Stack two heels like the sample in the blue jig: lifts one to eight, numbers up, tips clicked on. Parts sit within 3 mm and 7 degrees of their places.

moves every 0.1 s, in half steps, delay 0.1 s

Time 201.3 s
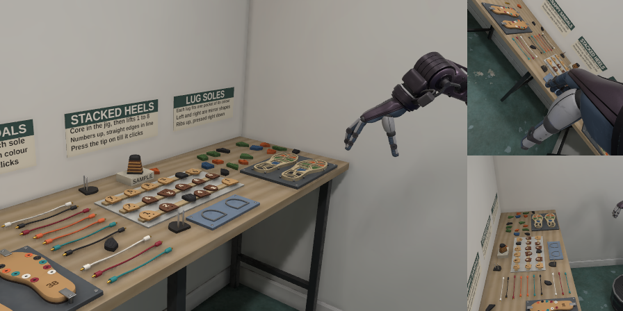C518 R580568488500600500407500537080t513490603i518589604m503590605r489590602l476588586e658547511

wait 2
Ri501500500r500491501l500498501
Rm501500500r500464495l502480506
Ri502500500m502500500r502446473l505455497
Rr502456456l506448473
Rl504467460
Rl502489468
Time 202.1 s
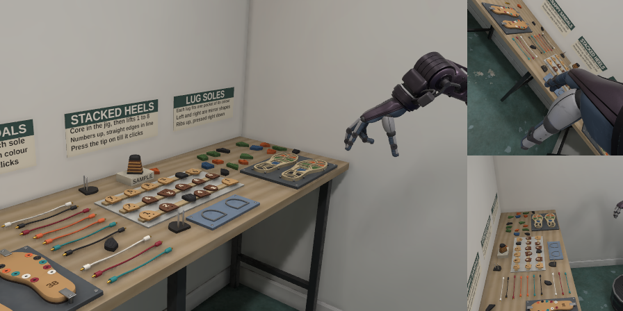C518 R580568488500600500407500537080t513490603i520589604m505590605r491537578l481543583e658547511

Rl500500488
Rr500500498l501500498
R499496498r500500498l500500498
R499488498l500500498e500488500
R501476497r500500498e501474502
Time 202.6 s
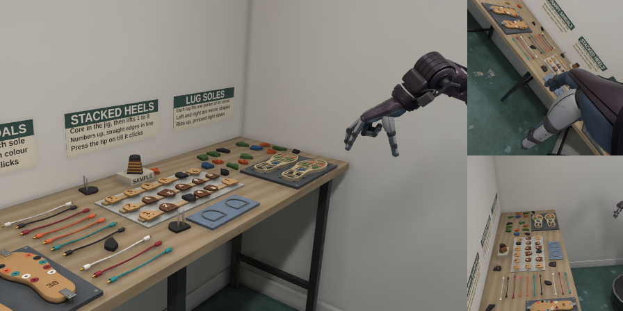C518 R580567488500600500407500537080t513489603i520589604m505590605r491533558l482532552e658547511

R502466499l500500499e503462501
R502456499e499460498
R499446498r500501499e499460491
R499450498e499458494
R499454498e501458497
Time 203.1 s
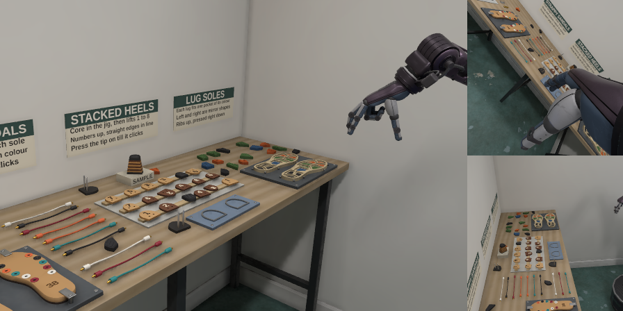C518 R580556488500600500407500537080t513489603i520589604m505590605r491533556l482532550e657536510

R500458500e502458499
R500462500e501458502
R501460497e499458503
R501458497e500458500
R500460500e499460503
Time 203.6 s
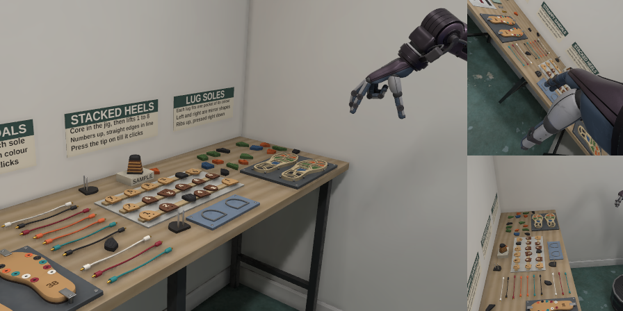C518 R580544488500600500407500537080t513489603i520589604m505590605r491534556l482532550e657524510

R500460500e501458502
R500460500e500458500
R501460497e500458500
R501458497e500458500
R499456498e499458498
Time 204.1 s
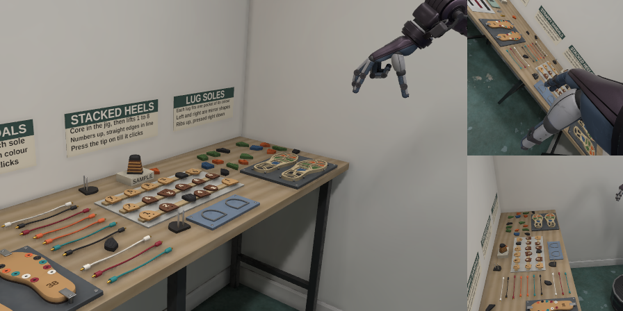C518 R580533488500600500407500537080t513489603i520589604m505590605r491534556l482532550e657513511

R499456498e500458500
R499460498e499458503
R500466500e500458507
R502474499e504460507
R501486497e504476502
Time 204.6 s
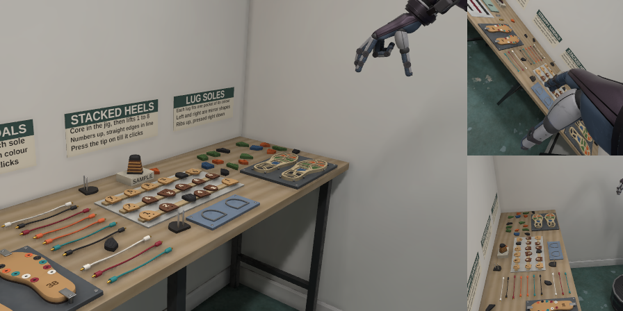C518 R580524488500600500407500537080t513489603i520589604m505590605r491534556l482532550e657504511

R501496497
hold
hold
hold
hold
R498504492494500499500
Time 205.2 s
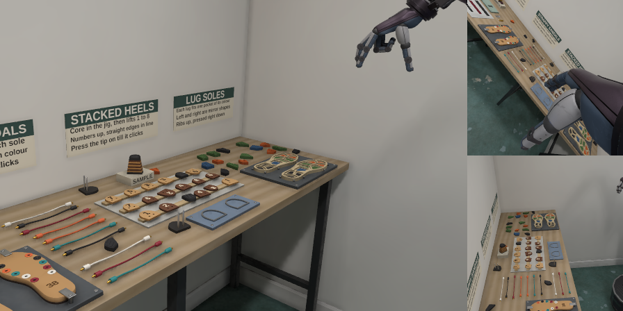C518 R580522488500600500407500537080t513489603i520589604m505590605r491534556l482532550e658501511

R494512478480498498500
R491522459462494495500
R490528438441494492500
R496524420420498484500
R505506408400504475500
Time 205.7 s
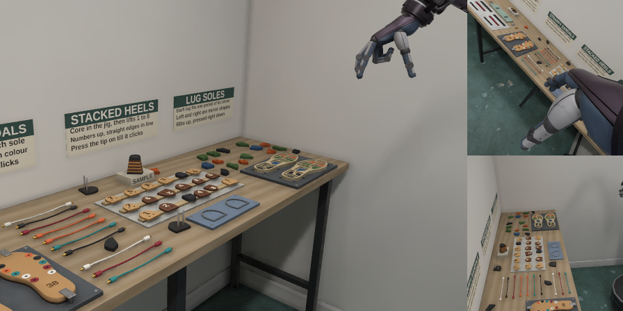C518 R579526479504596474406513532080t513489603i520589604m505590605r491534556l482532550e654502517

R512478406381510463500
R517444421365516444500
R518408456355522425500e454562608
R506378506350526404500e457576613
R488368564346524383500e465590615
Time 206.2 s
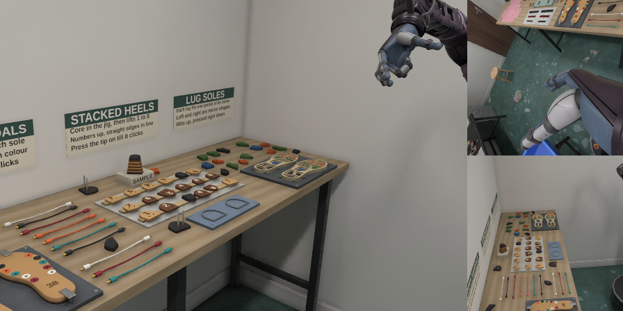C518 R582510456517498402434574487080t513489603i520589604m505590605r491534556l482532550e642516545

R466382624347518366500e477604615
R447418673351508352500e489616612
R438470705354498346500
R444530710359488347500
R460586698363482349500
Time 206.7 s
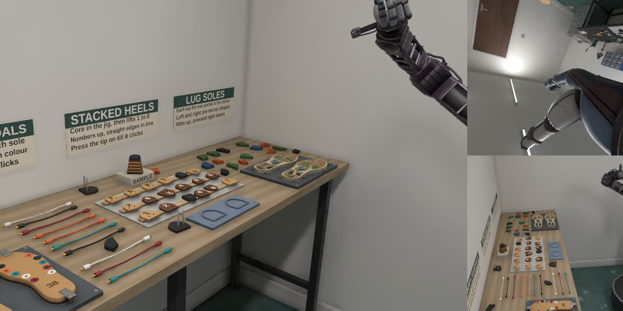C518 R570487493443424468507534406080t513489603i520589604m505590605r491534556l482532550e640539568

R483632668375480354500
R505670623393484359500
R526696578417496368500
R542714542447504375500
R559724523472510381500
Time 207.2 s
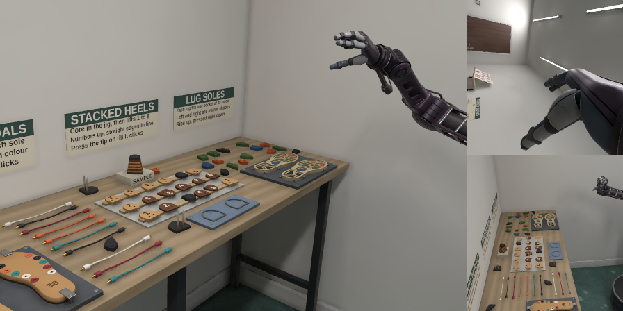C518 R566527534405529493483428433080t513489603i520589604m505590605r491534556l482532550e656566586

R575716515490514391500
R587700515503514402500e555506513
R594670515508510413500e548500510
R594632515510508428500e539498506
R580598512508506444500e528500504
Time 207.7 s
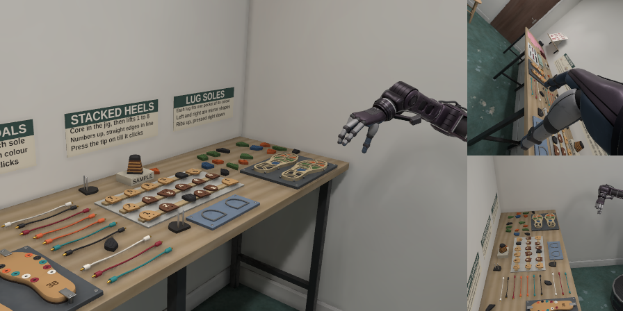C518 R588584540468594495421470447080t513489603i520589604m505590605r491534556l482532550e672570591

R561564507506504461500e520498502
R539538502504504476500
R517514501503502489500
hold
hold
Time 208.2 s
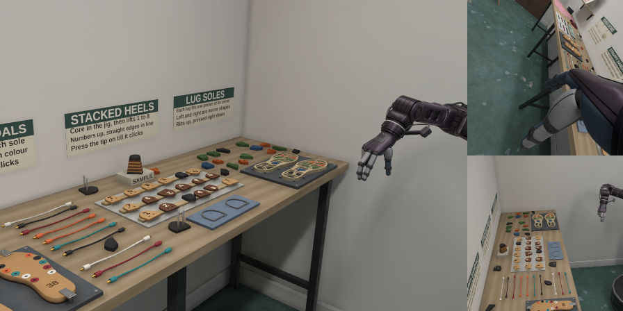C518 R604601542500600500413499450080t513489603i520589604m505590605r491534556l482532550e677571592

R498500497
hold
hold
B504499503
B511497508
B519494513
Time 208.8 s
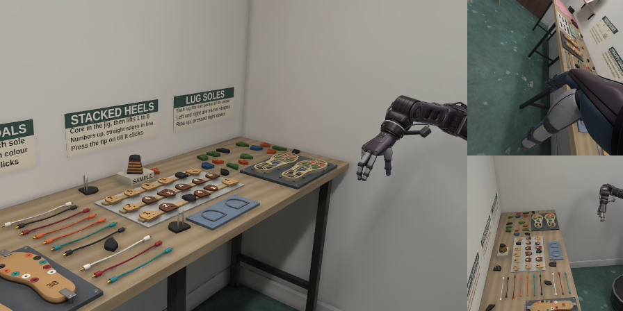C518 R603601542500600500414500449080t513489603i520589604m505590605r491534556l482532550e676571592

B527492518
B534491523
B540489528
B546487533
B551486536
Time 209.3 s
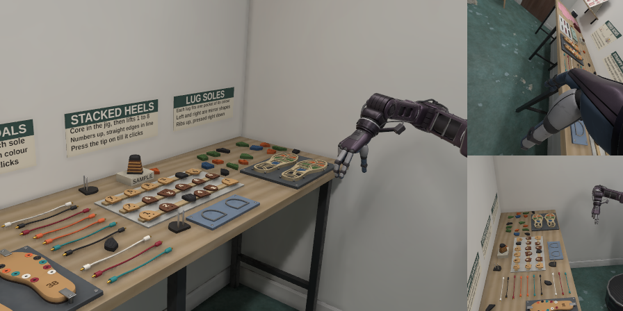C518 R585601545500600500418500443080t513489603i520589604m505590605r491534556l482532550e654571600

B556486539
B560485542
B564484545
B567483547
R497500499 B568482547
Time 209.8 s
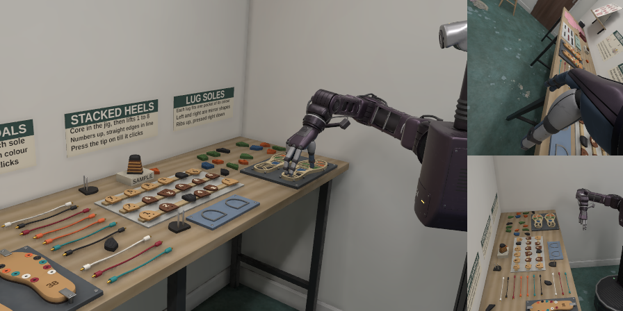C518 R549601547500600500427500431080t513489603i520589604m505590605r491534556l482532550e608571612

B569482548
B569482548
B568483547
B567483547
B564484545
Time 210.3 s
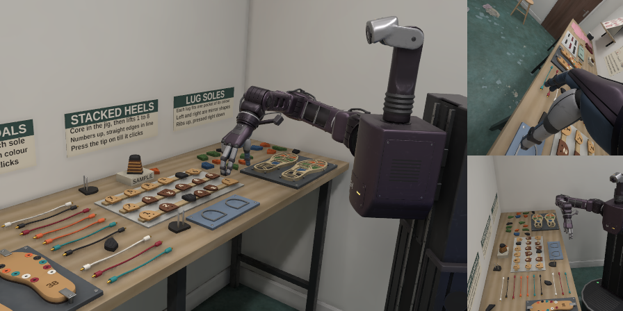C518 R505601543500600500441500419080t513489603i520589604m505590605r491534556l482532550e552570617

B560484542
B557485539
B553486537
B546488533
B541489529
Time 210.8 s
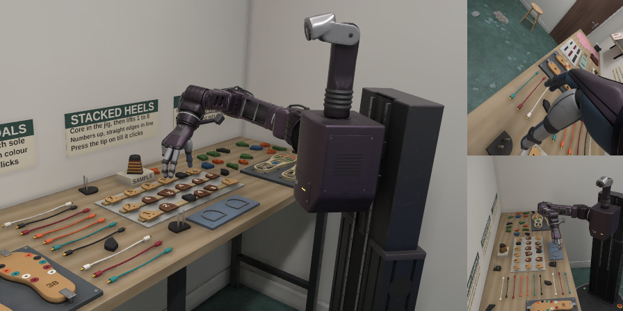C518 R464601531500600500455500410080t513489603i520589604m505590605r491534556l482532550e495570612

B535490524
B527492519
B520494514
B513497509
hold
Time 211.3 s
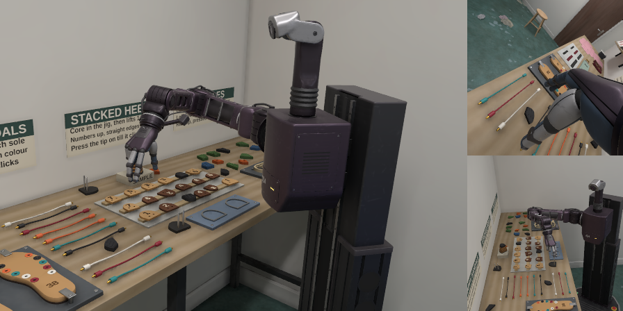C518 R448601524500600500462500407080t513489603i520589604m505590605r491534556l482532550e477570608

hold
hold
hold
hold
hold
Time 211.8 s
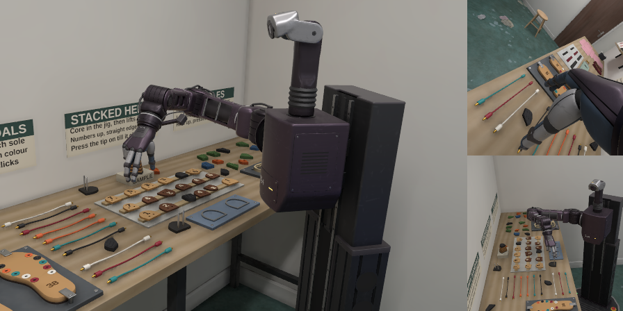C518 R447601523500600500463500407080t513489603i520589604m505590605r491534556l482532550e475571607

hold
hold
R494502509500506500500t500504501i500495501m500495500
R483508522500516500500t500505501i500493501
R470516542500530500500t500504501m500495500
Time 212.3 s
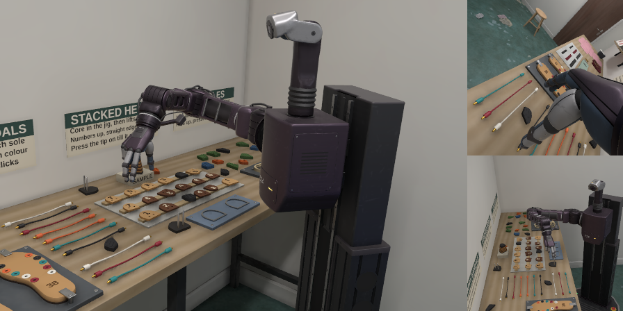C518 R446601524500600500460500409080t513491604i520586605m505587605r491534556l482532550e475571607

R455522560501544502500t500506501m500498500
R446528576503552501500t500518502i500493501m500492500r500500498l500501499
R441530581502556499500t500507501i500497500m500497500r500500499l500501500
R440530582500558500500t500497499i500501500m500499500
R438530583501558502500r500500501
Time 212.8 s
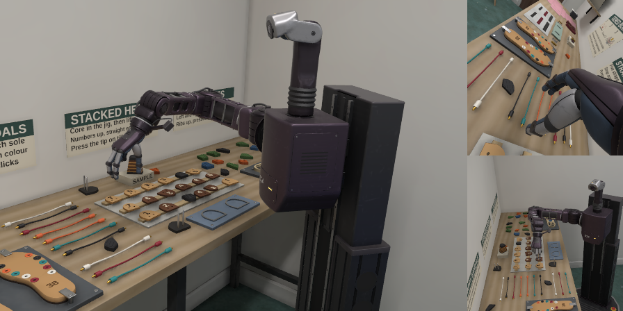C518 R432608543501600500424500434062t513505606i520578606m505580605r491534555l482533550e484573614

R438530583501558502500m500502500
R437530581501558502500m500501500
R438532583501558502500
R438532583500558500500
R438530583500558500500
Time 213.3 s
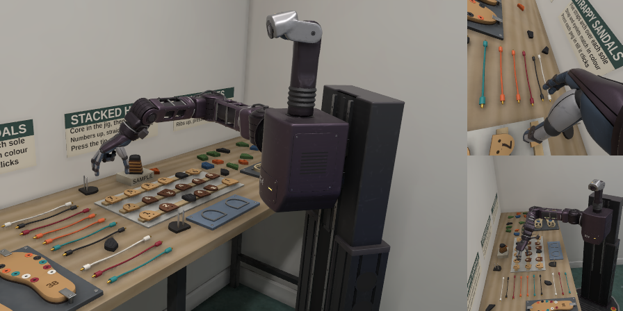C518 R416617566500600500402500482072t513497604i520582606m505582605r491534556l482533550e488575617

R438530583503558501500e478504488
R437530581503560501500e472502482
R437530581501560502500
R437530581501558502500
R439530580501556502500
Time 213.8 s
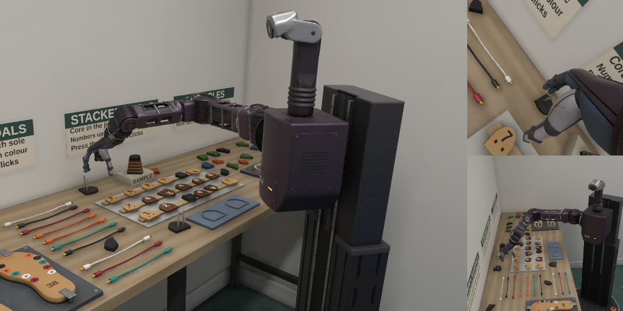C518 R399626589501600499407501536072t513497604i520582606m505582605r491534556l482533550e482577613

R441528576501554502500
R446524568503550501500
R463516546503536501500
R476510526501524502500
R490504511
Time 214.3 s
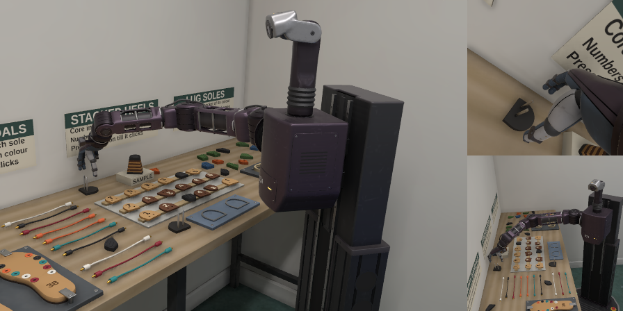C518 R386632606501600500430501571072t513497604i520582606m505582605r491534556l482533550e470581602

hold
R502498499
hold
R502500496t500502500
R503510493t500501500m500499500
R506526491500498500500
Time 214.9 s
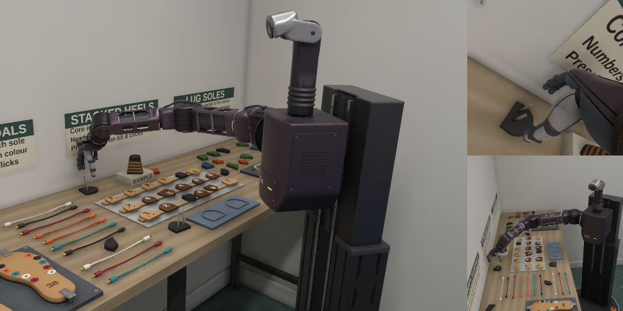C518 R385633607500600500431500573071t513497604i520582606m505582605r491534556l482533550e469581600

R506546491500496500500
R506560494500496500500
R504554495e495514491
R503536498e496508493
R502514499
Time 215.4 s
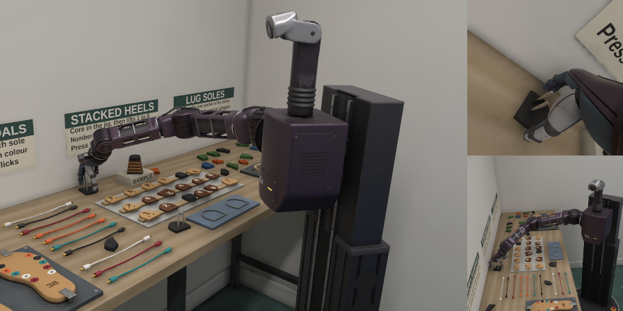C518 R386646606500600500430500571071t513498604i520582606m505581605r491534556l482533550e468585599

hold
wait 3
R503496498
R505496497
hold
hold
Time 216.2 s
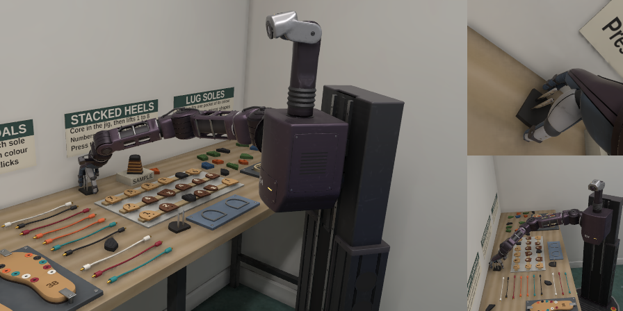C518 R386647606500600500430500571071t513498604i520582606m505581605r491534556l482533550e468586599

hold
R502500499
R502502499
R502504499
R502506499
R503506498
R502498499
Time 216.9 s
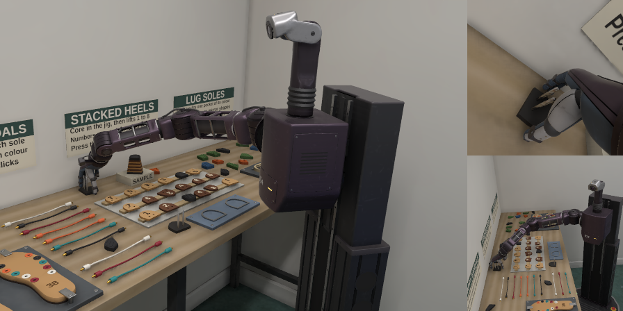C518 R386648606500600500430500571071t513498604i520582606m505581605r491534556l482533550e468586599

R502498499
hold
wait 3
Rt500503500i500499500m500497500
Rt500506500i500496500m500495500
Rm500495500
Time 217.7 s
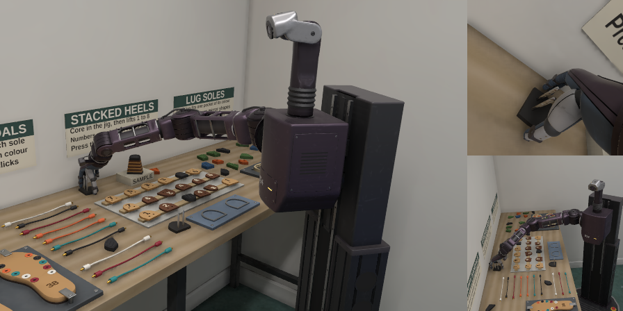C518 R386648606500600500430500571069t513499604i520581606m505580605r491534556l482533550e468587599

Rt500505500i500496500m500495500
Rt500505500i500496500m500495500
Rt500505500i500496500m500495500
Rt500505500i500496500m500495500
Rt500505500i500496500m500495500
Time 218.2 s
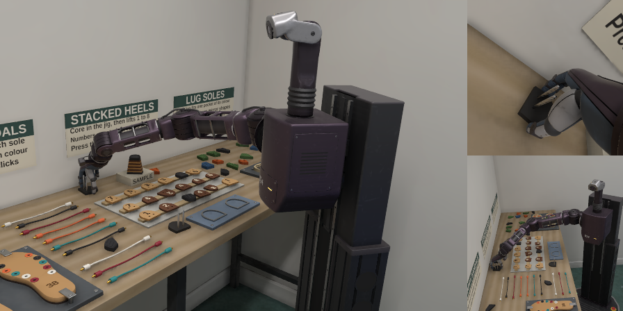C518 R386648606500600500430500571054t513507604i520574606m505573605r491534556l482533550e468587599

Rt499500500i500496500m500495500
Rt500501500i500501500m500499500
Rt500507500i500499500m500498500r500500499l501500499
Rt501513499i500497500m500497499r500500497l501500498
Rt501514499i500495500m500495499
Ri500494500m500494499l500500498
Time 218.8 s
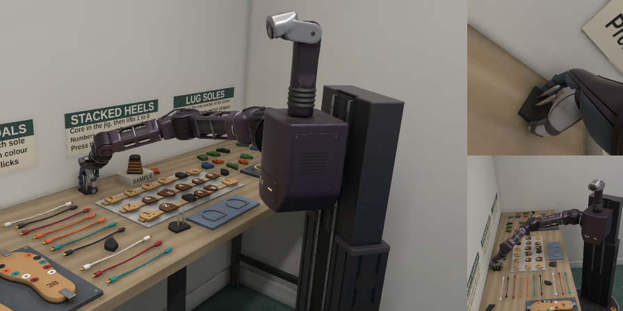C518 R386648606500600500430500571050t513509604i520573606m505572605r492534554l482533549e468587599

Ri499493500m500493499r500500498l500500498
Rr500500498
Rr500500498l501500498
hold
Rr500500498l500501498
hold
hold
Rr500501498l500500498
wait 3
R503492498
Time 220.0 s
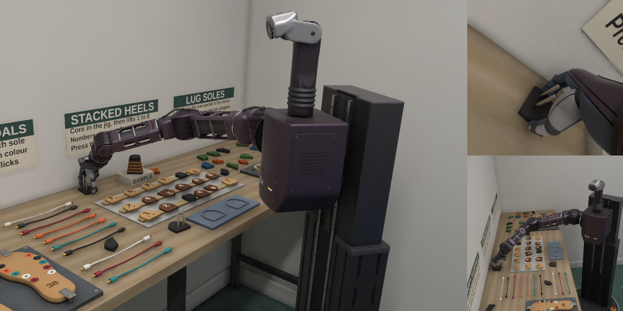C518 R386648606500600500430500571050t513509604i520573606m505571605r492534548l482534543e468587599

R503482498r500501499l500501500
R502462499
R502444499
R502430499
R502424499
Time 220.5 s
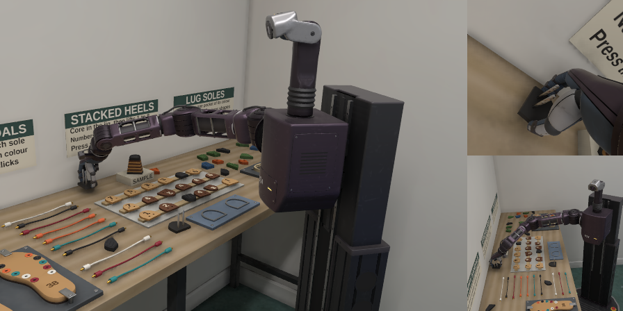C518 R386641606500600500430500571050t513509604i520573606m505571605r492535547l481535543e469584600

R503424498
R503430498
R501446497
R502464499
R502480499
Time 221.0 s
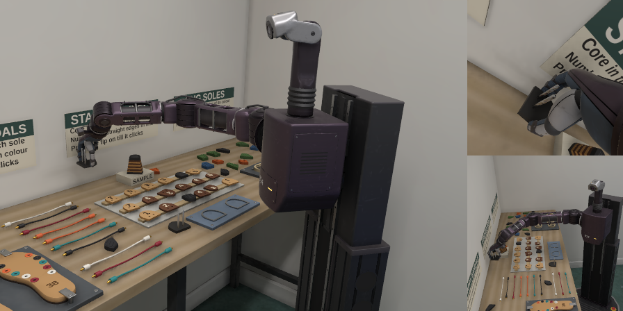C518 R386623606500600500430500571050t513509604i520573606m505571605r492535547l481535543e470578602

hold
hold
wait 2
R503498498
R503492498e501488502
R503482498e500478500
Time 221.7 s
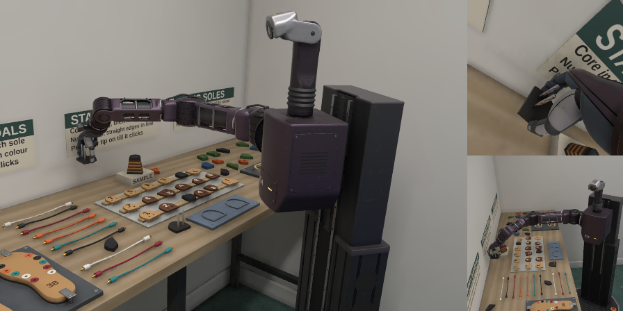C518 R386621606500600500430500571050t513509604i520573606m505571605r492535547l481535543e470577602

R502470499e500470500
R502462499e499464498
R502454499e500458500
R503446498e500456500
R503446498e500458500
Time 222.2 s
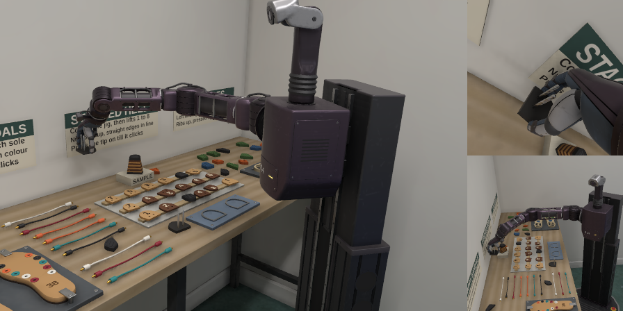C518 R386611606500600500430500571050t513509604i520573606m505571605r492535547l481535543e470568602

R503450498e500456500
R502454499e500454500
R502460499e500458500
R502462499e500464500
R503464498e500468500
